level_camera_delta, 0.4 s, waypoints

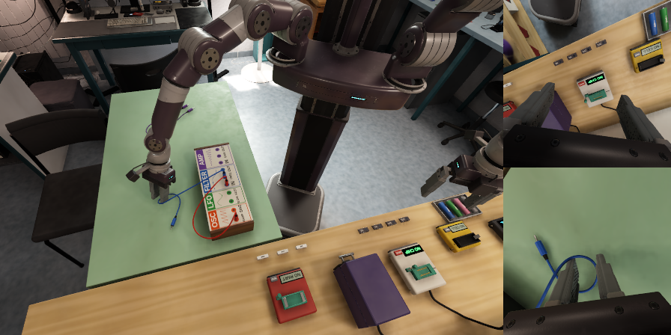R -287 719 413, -15 93 -32, -89 2 45, 28. L 515 501 305, 0 100 0, 95 0 -32, 94. Base. Camera 765, 3 79 61, 100 -4 0

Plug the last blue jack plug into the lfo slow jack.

R504497481501506500499 L500500500500500500500 B500500500
